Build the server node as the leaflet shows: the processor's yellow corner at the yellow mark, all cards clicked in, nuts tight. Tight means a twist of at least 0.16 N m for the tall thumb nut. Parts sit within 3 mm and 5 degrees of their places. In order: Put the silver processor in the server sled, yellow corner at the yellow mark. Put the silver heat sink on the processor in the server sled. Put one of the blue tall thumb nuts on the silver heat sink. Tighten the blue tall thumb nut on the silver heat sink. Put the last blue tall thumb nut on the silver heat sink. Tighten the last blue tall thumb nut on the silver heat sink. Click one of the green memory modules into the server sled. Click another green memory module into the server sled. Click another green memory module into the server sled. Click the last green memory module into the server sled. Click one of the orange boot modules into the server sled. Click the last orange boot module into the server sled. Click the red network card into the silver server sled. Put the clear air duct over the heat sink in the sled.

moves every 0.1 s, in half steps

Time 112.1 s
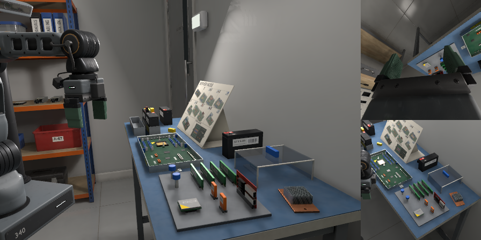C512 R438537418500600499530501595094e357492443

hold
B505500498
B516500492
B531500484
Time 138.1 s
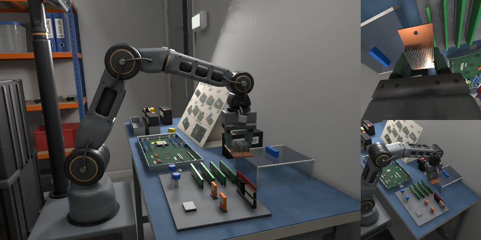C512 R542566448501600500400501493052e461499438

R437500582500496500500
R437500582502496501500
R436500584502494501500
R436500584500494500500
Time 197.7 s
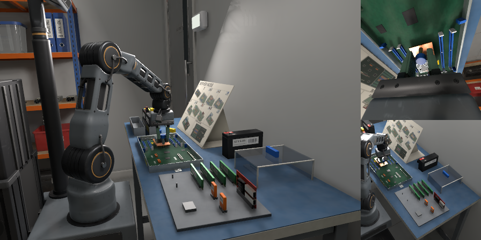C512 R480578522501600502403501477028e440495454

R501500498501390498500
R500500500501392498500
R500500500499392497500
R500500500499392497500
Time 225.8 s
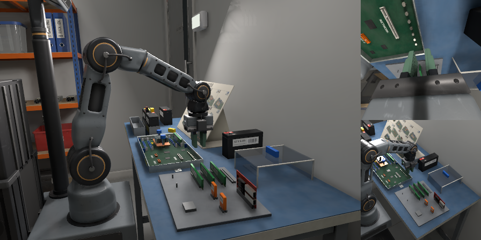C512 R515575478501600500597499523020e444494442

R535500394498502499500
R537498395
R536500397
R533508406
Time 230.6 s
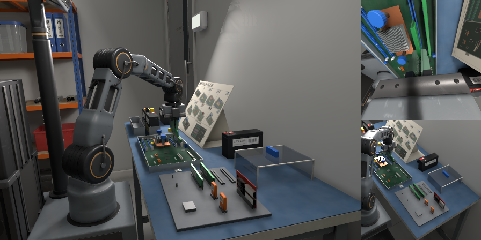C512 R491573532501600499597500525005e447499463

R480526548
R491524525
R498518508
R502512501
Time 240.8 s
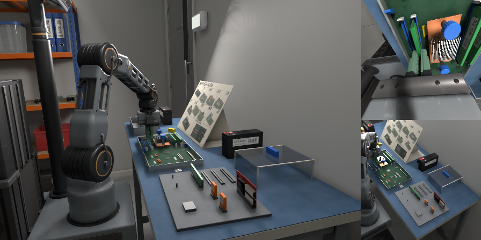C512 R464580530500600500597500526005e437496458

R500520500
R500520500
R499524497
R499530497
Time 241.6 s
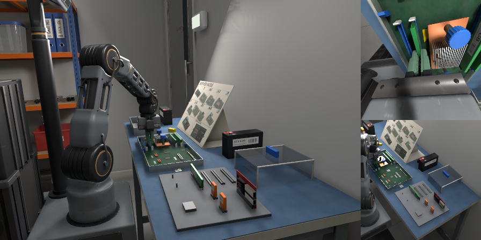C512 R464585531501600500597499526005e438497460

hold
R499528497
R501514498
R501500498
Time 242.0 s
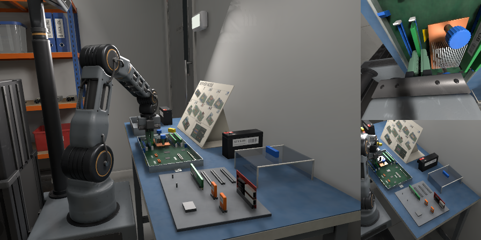C512 R464585531500600500597500526005e438497460

R501496498
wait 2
R501496498498500499510
R501496498498500499509
hold
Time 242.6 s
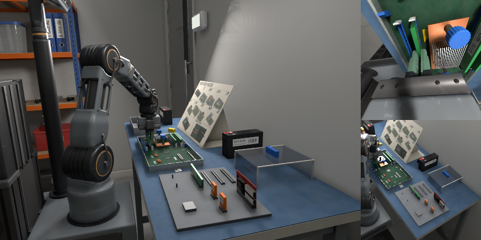C512 R464585531500600500597500526005e438497460

hold
hold
hold
R498490499
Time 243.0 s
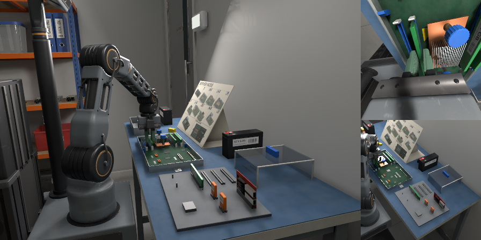C512 R464584530501600499597500526014e438497460

R500472500
R507456488
R520446463
R533452436500502500506
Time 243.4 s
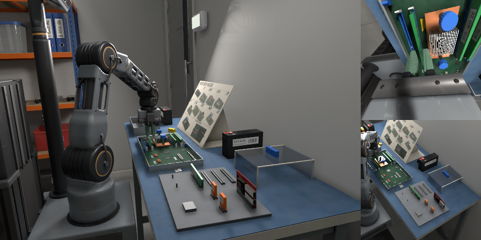C512 R466575527501600499597500526014e437495454

R540472419
R545490410
R548498408
R548502408500502500500
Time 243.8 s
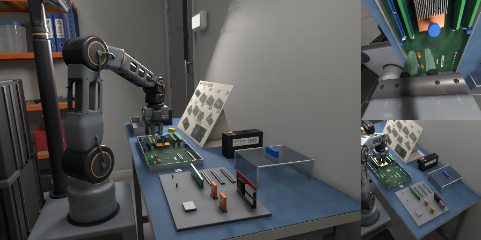C512 R476571507501600500597500525020e433492441

R546504409
R546504409
R548506408
R548506408498502499500
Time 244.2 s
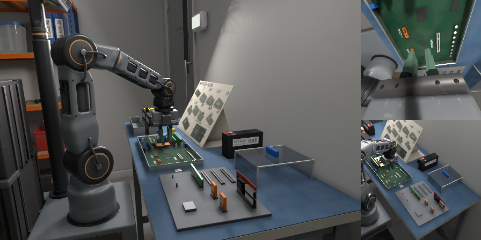C512 R486572487500600500597500524020e428492433

R548504408
R547504405
R548506408
R548506408500502500500
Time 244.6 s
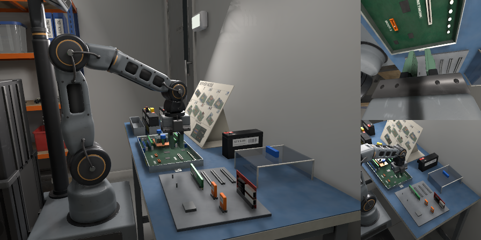C512 R496573467501600500597499523020e425492433

R548506408
R548506408
R548508408498502499500
R542514418
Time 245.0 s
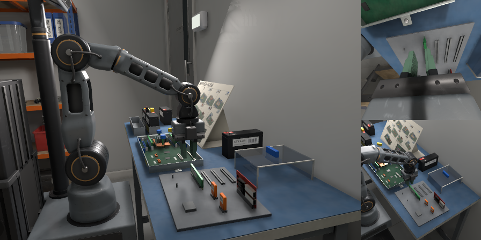C512 R506574446500600500598500521020e429492435

R532524438
R520524463
R509514484
hold
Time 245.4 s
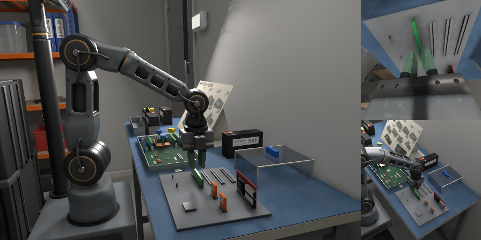C512 R510578437500600500598500521020e434492435

hold
hold
R500514500
R500526500
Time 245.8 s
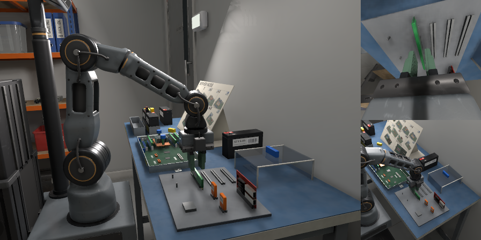C512 R510580437500600500598500521020e434492435

R500530500498500499500
R499526502
R497516501
hold
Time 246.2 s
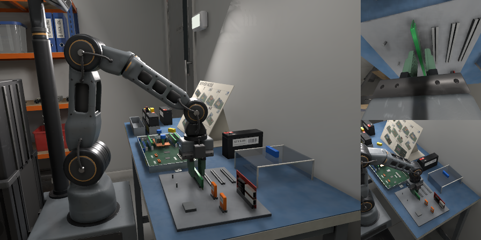C512 R510585437501600499598499521020e437492435

hold
R500498500500500500480
hold
hold
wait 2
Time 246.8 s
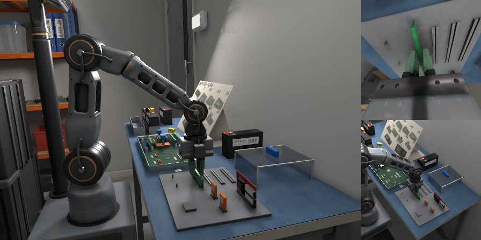C512 R510585437501600499598499521010e436492435

hold
hold
hold
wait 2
R502486501
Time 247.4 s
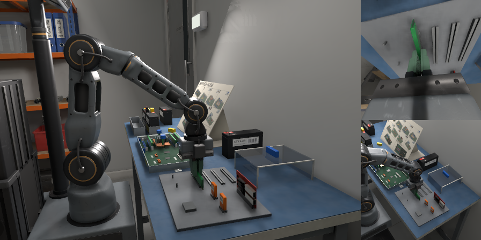C512 R510584437501600499598499521005e436492435

R500472504
R484466530
R466468559
R455476578
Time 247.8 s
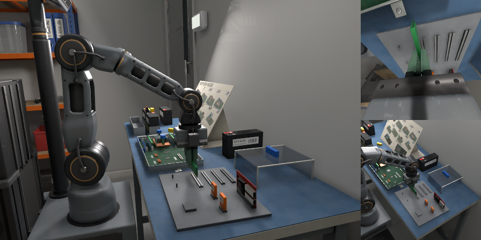C512 R505577446501600498598499521005e430492435

R450486587502498501500
R446492589
R446492589
R449494588502498501500
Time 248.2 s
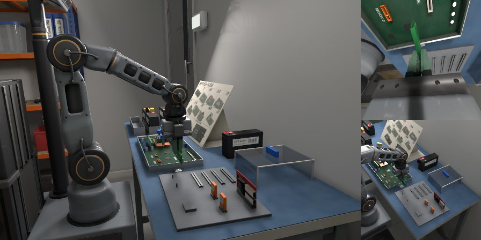C512 R495575463501600499598499522005e424492432

R447494592
R448492590
R448492590
R448492590502498501500
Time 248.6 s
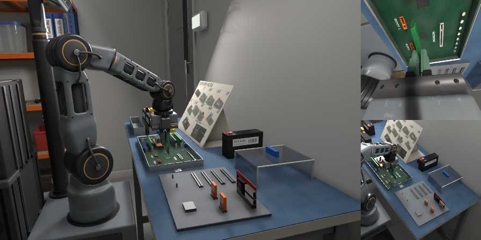C512 R484574483501600499597499523005e426492431

R448492590
R448492590
R448492590501498503500
R447492592
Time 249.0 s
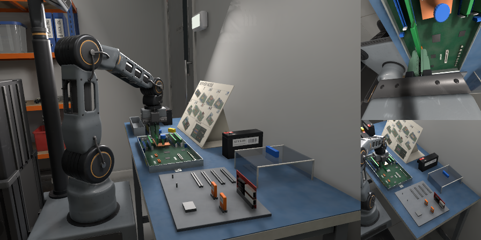C512 R471572506501600499597499525005e430492437

R448496590
R448502590502498501500
R449508588
R461524567
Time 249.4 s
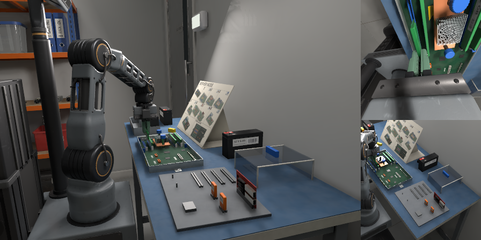C512 R461572525501600500597499526005e434493449

R477536542
R488530521
R496520507
R500512500
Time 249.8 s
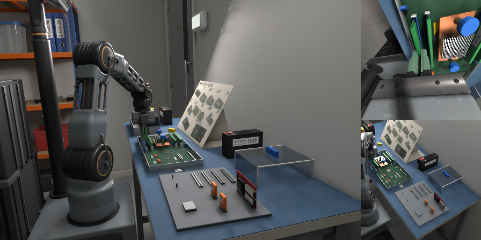C512 R458578529500600500597500526005e435495455

R501508498
hold
hold
hold
R500508500
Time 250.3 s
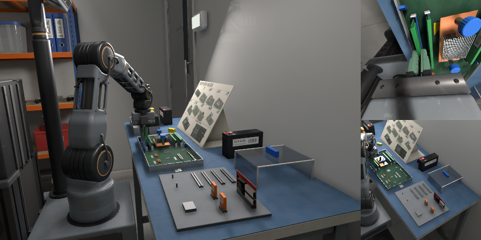C512 R459579529500600500597500526005e435495455

R500516500499498497500
R500520500
R500522500500500500500
R501526498
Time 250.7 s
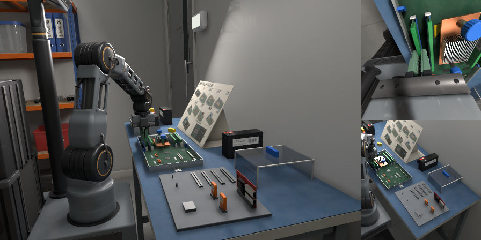C512 R458582529501600500596499526005e436495456

R501532498
R499534497
R499540497
R499540497
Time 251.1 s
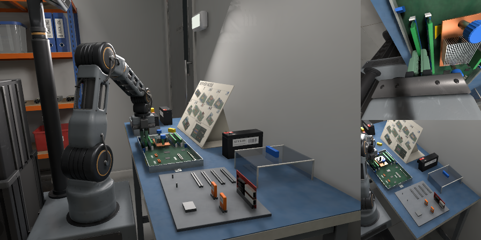C512 R458583529502600500597498526005e436495457

R499540497
hold
R501532498
R501516498
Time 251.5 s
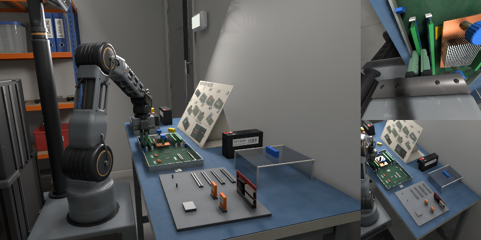C512 R458584529501600501597498526005e436496457

R501500498
R501498498
hold
hold
R501498498498500499510
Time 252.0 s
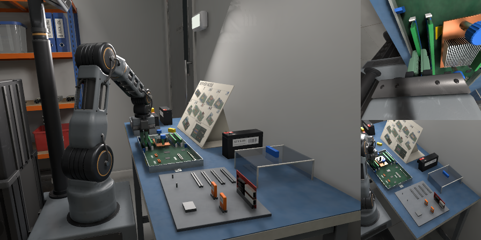C512 R458584529501600501597499526005e436496457

R501498498498500499509
hold
R500498500
R500490500
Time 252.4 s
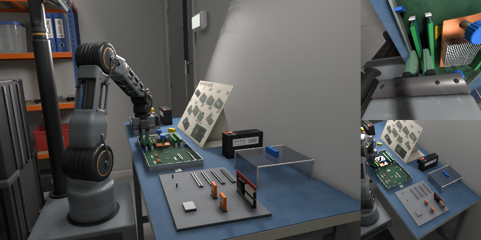C512 R458584529501600500597499526014e436495457

R500472500
R510464482
R528466449
R542476420500500500509
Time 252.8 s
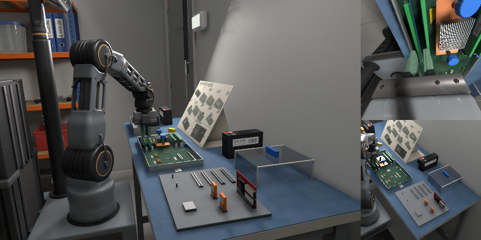C512 R463577521501600500597499526014e435494451

R546488411
R550496409499502502500
R552498405
R549498406
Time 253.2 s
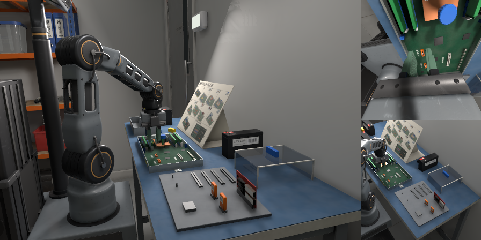C512 R473575501500600500597500525023e431492437

R549496406
R551496407498502499500
R551498407
R551498407
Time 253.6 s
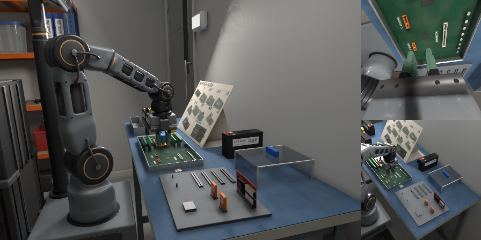C512 R484575480500600500597500524023e425492430

R550498404
R551498407498502499500
R552498405
R552496405
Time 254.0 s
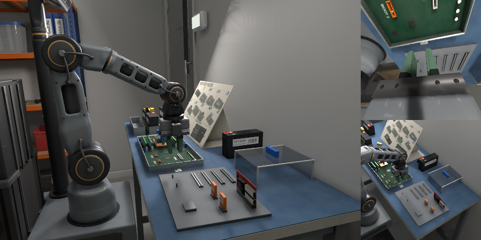C512 R495574459500600500597500523023e421492431

R552496405
R552498405
R552498405498502499500
R554498406
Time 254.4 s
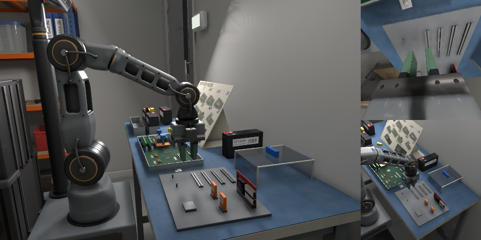C512 R505573438500600500597500522023e426492434

R553498404
R552498405500502500500
R551500407
R545508418
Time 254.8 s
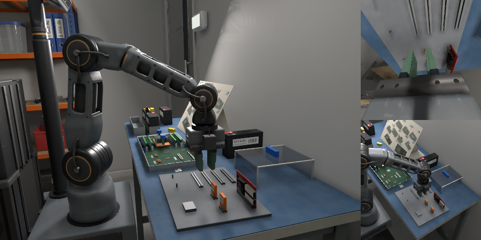C512 R516573418500600500598500521023e437492433

R535520437
R523522462
R511512483
hold
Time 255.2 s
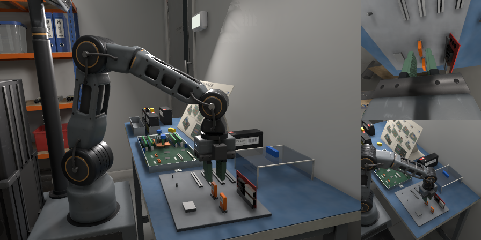C512 R520576410500600500598500522023e445494431

hold
hold
R499516502500502500500
R499530502
R500534500
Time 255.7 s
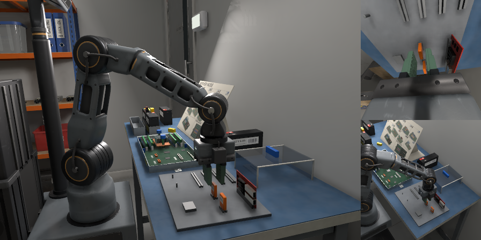C512 R520579411500600499598500521023e446494430

R500530500
R500518500
hold
hold
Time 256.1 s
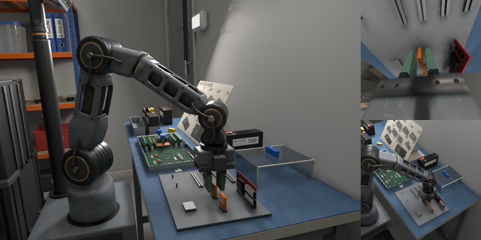C512 R520583411500600499598500521023e448494430

R500500500500500500477
hold
hold
hold
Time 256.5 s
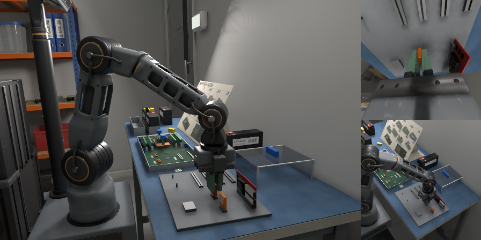C512 R520584411500600499598500521008e448494430

hold
hold
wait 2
R500484500
R497470505
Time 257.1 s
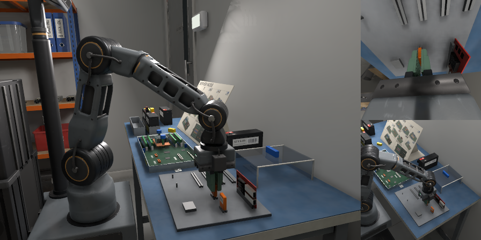C512 R520583411500600499598500521007e447494430

R484468530
R467474560
R454482580500498500500
R449492588
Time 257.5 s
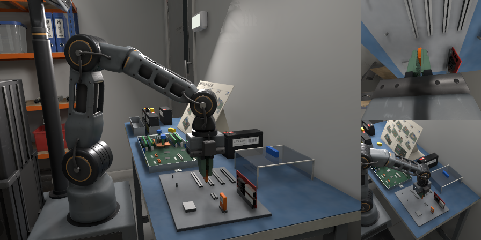C512 R514576422501600499598499521007e437492434

R448498590500498500500
R448500590
R447500592
R448498595502498501500
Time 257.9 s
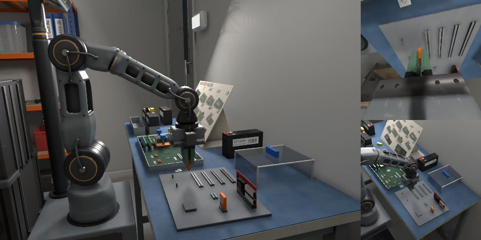C512 R503576443501600498598499522007e425492434

R449498593
R447500592502498501500
R447500592
R449498593502498501500
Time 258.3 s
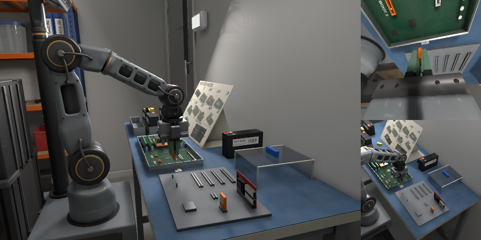C512 R491576463502600499597499524007e421492431

R450498591
R448500595
R449500593502498501500
R451504589
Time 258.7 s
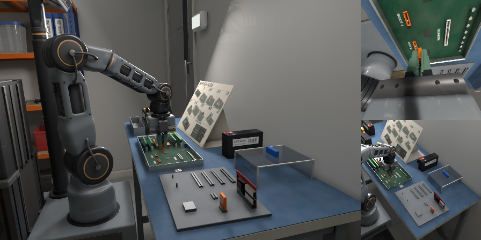C512 R480575484501600499597499525007e424492430

R460514574
R471524553
R487522525
R496512507
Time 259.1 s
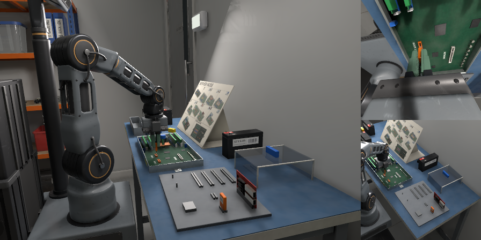C512 R474579495501600500597499525007e429492434

R500504500
R500502500
hold
hold
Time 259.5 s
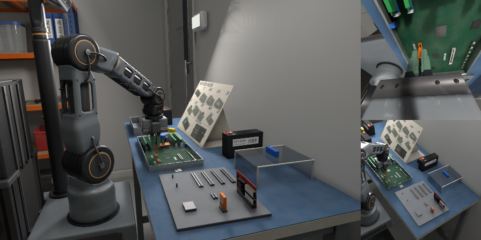C512 R474580495501600500597499525007e429492435

R500508500499498502500
R500516500
R500520500
R500518500
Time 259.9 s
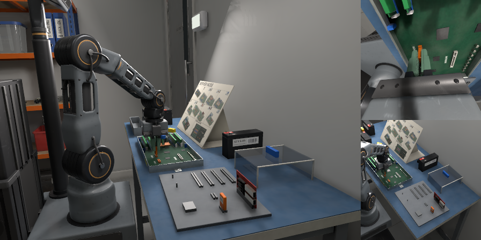C512 R474583496500600500597500526007e430492436

R500518500
R500522500
R500522500499500502500
R500520500
R500510500
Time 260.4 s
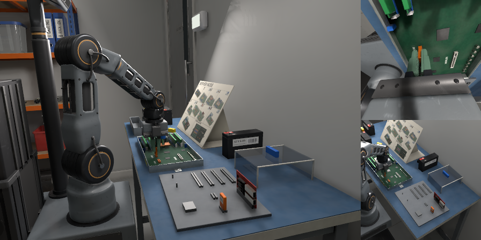C512 R474584496500600500597500526007e431492437

R500500500
R500498500
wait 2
R500498500499500502510
hold
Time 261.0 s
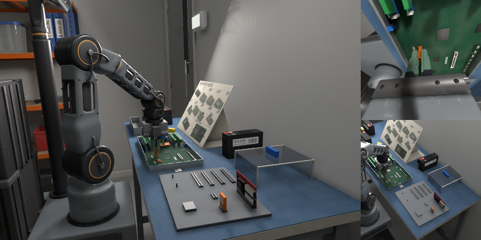C512 R474584496500600500597500526007e430492436

hold
hold
hold
hold
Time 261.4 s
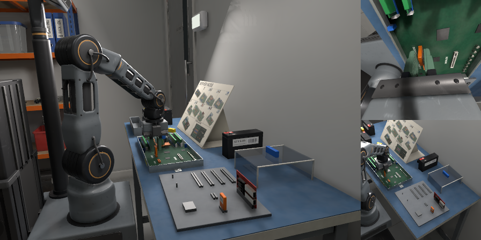C512 R474583496500600500597500526017e430492436

R500488500
R500466500
R511456481
R528464445
